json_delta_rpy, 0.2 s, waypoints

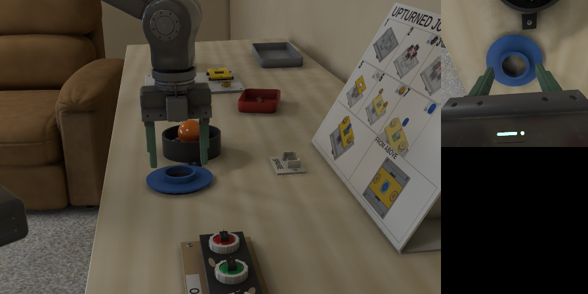R 312 -451 44, -1 0 -100, 82 -57 0, 72. Camera -221 -1161 394, 62 70 -35, 74 -67 -3

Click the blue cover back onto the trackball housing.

{"arm": {"position": {"x": -0.1, "y": 0.5, "z": -14.7}, "rotation": {"roll": -0.2, "pitch": -0.4, "yaw": 0.0}}}
